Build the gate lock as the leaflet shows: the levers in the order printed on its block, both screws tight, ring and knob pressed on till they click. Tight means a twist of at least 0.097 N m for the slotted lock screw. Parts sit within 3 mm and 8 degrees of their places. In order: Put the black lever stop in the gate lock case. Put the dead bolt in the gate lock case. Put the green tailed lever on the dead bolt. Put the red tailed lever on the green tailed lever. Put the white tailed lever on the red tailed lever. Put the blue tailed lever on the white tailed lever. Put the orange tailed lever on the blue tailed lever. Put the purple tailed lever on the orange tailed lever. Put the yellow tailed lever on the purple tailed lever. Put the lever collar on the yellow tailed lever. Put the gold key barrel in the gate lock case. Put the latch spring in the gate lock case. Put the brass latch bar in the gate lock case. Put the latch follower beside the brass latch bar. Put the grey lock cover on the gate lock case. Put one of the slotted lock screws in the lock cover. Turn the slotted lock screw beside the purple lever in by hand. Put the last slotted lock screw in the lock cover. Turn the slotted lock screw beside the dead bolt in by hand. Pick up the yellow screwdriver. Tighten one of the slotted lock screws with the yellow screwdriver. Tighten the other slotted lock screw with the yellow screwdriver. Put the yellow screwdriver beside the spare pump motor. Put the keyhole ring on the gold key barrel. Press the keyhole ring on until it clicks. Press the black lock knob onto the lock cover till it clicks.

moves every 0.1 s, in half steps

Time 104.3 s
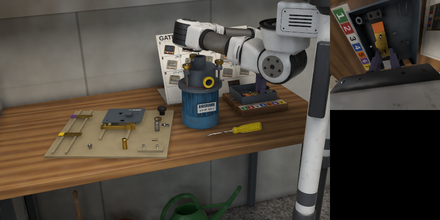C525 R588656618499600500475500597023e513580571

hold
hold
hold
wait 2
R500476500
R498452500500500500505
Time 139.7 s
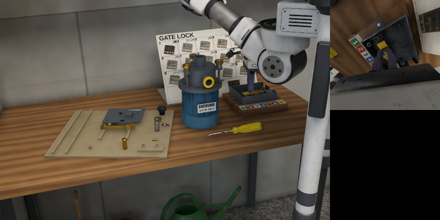C525 R577650615500600500501500600014e519545563

hold
hold
R500502500
R500506500498500500500e494512503
R500510500e489522505
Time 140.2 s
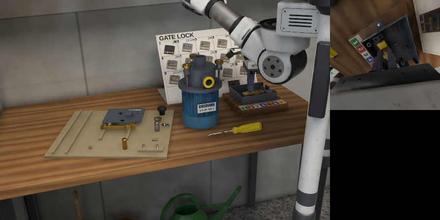C525 R576651614500600500501500600014e519546563

R500512500e486524504
R500512500e488524503
R500510500e488524503
R500508500e490520503
R500506500
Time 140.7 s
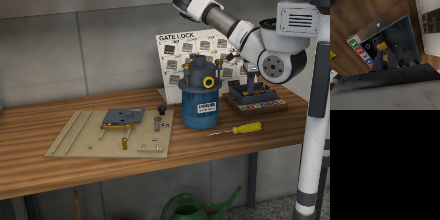C525 R576653615500600499501501600014e516552564

hold
hold
R500500500500500500510
R500500500500500500507
hold
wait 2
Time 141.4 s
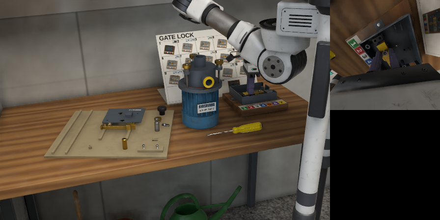C525 R577654614500600499501501600021e515552565

hold
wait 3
R500478500e489504491
R498452500500500500505e478510482
R485434510e465524476
R464428524500498500500e457538473
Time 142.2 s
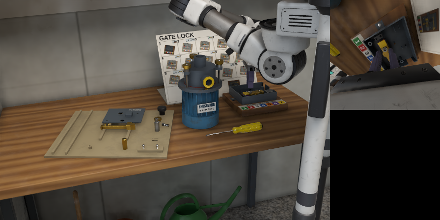C525 R575645615500600499501501600025e511555561

R432438544e462528470
R406450557500496500500
R392454556
R387454549500496500500
R381454537
